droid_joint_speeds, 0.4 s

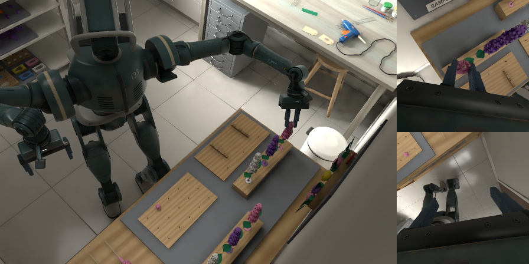R joints -2 121 31 117 -49 97 -141, 313 -314 385, 0 0 -100, 0 -100 0, 110. L joints 78 85 -70 72 -72 73 -43, 483 570 230, 48 -25 -84, -46 -89 0, 24. Torso joints 377. Base. Camera 980 -279 1369, -46 35 -82, 51 85 8

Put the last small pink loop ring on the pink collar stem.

[0.00, 0.00, 0.00, 0.00, 0.00, 0.00, 0.00, 0.00, 0.00, 0.00, 0.00, 0.00, 0.00, 0.00, 0.00, 0.67, 0.000, 0.000, 0.000, 0.000]
